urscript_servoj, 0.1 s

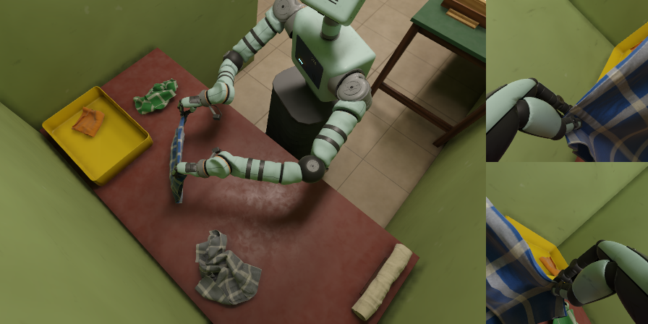R joints 58 14 -37 92 20 -120 104, 623 -80 196, 45 -20 -87, 80 -36 49, 0, tips 14 31 104, 18 40 105, 4 34 103. L joints 74 50 -62 72 59 -28 38, 733 163 197, 45 -20 -87, -80 35 -49, 0, tips 16 -36 104, 19 -46 107, 4 -35 101. Torso joints 230. Base. Camera 697 606 1178, -19 -36 -91, -90 44 1
servoj([1.0183, 0.2402, -0.6440, 1.6141, 0.3528, -2.0932, 1.8218]) # right
rq_move(255) # right
set_thumb([0.014, 0.031, 0.104]) # right
set_index([0.018, 0.040, 0.105]) # right
set_middle([0.004, 0.034, 0.103]) # right
servoj([1.2971, 0.8675, -1.0765, 1.2568, 1.0268, -0.4844, 0.6675]) # left
rq_move(255) # left
set_thumb([0.016, -0.036, 0.104]) # left
set_index([0.019, -0.046, 0.107]) # left
set_middle([0.004, -0.035, 0.101]) # left
set_torso([0.230])
set_base([0.000, 0.000, 0.0000])

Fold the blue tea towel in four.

servoj([0.9630, 0.2031, -0.6591, 1.6652, 0.3181, -2.1437, 1.8437]) # right
set_thumb([0.018, 0.066, 0.084]) # right
set_index([0.014, 0.015, 0.089]) # right
set_middle([0.005, 0.026, 0.098]) # right
servoj([1.2228, 0.9182, -1.0329, 1.3709, 0.9466, -0.5190, 0.7454]) # left
set_thumb([0.018, -0.068, 0.083]) # left
set_index([0.014, -0.016, 0.090]) # left
set_middle([0.005, -0.030, 0.098]) # left
set_base([0.000, 0.000, -0.0001])
